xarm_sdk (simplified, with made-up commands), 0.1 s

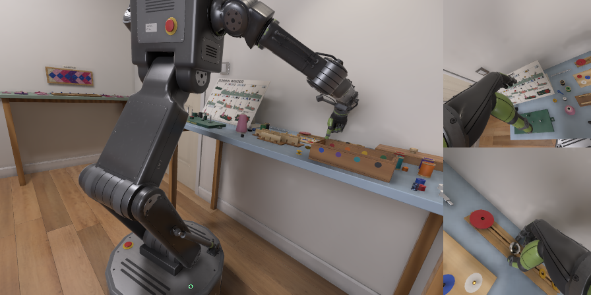R 534 -521 822, 0 12 -99, 100 -2 0, 24, tips 15 20 124, 15 74 126, 7 44 74, -10 40 66, -21 39 60. L 357 -57 1259, 0 0 -100, -100 0 0, 96, tips 15 12 123, 21 -106 124, 4 -106 125, -13 -107 122, -28 -104 102. Base. Camera -575 -528 1005, 85 45 -28, 49 -87 9
right.set_servo_cartesian([533.6, -520.7, 822.1, -179.8, -6.8, 88.9])
right.set_gripper_position(215)
right.move_thumb(14.9, 19.6, 124.2)
right.move_index(14.7, 74.3, 125.6)
right.move_middle(6.6, 43.5, 73.6)
right.move_ring(-9.6, 40.0, 66.0)
right.move_little(-21.1, 38.8, 59.8)
left.set_servo_cartesian([357.1, -57.3, 1259.0, 179.9, 0.1, -90.0])
left.set_gripper_position(850)
left.move_thumb(15.0, 12.0, 123.1)
left.move_index(21.1, -105.6, 124.2)
left.move_middle(4.0, -106.2, 125.3)
left.move_ring(-12.6, -106.9, 121.5)
left.move_little(-28.2, -104.4, 102.2)
base.move(0.0, 0.0, 0.0)

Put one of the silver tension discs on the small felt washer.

right.set_servo_cartesian([533.7, -520.9, 822.3, -179.8, -6.9, 88.9])
right.set_gripper_position(146)
right.move_thumb(14.9, 24.6, 124.2)
right.move_index(14.7, 68.3, 125.6)
right.move_middle(6.6, 43.8, 73.1)
right.move_ring(-9.7, 40.4, 66.0)
right.move_little(-20.9, 38.7, 59.8)
left.set_servo_cartesian([357.3, -57.4, 1258.9, 179.9, 0.1, -90.0])
base.move(0.0, 0.1, 0.0)
